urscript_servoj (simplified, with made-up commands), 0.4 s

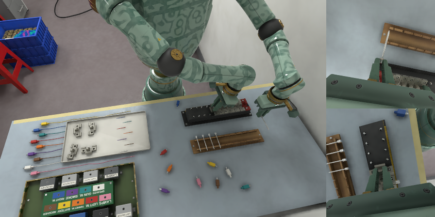R joints 71 -17 -103 55 -141 109 -33, 392 76 67, -6 -28 -96, -97 26 -1, 11. L joints 52 29 -53 78 89 -113 -123, 520 224 89, 0 0 -100, -27 -96 0, 8. Torso joints 383. Base. Camera 699 -335 769, -48 23 -84, 43 90 0
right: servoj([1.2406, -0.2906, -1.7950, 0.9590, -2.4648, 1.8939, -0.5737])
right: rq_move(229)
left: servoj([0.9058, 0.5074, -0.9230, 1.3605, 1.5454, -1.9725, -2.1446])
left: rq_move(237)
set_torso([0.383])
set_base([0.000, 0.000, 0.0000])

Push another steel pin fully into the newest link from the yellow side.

right: servoj([1.2394, -0.2926, -1.7953, 0.9533, -2.4642, 1.8921, -0.5763])
right: rq_move(190)
left: rq_move(255)
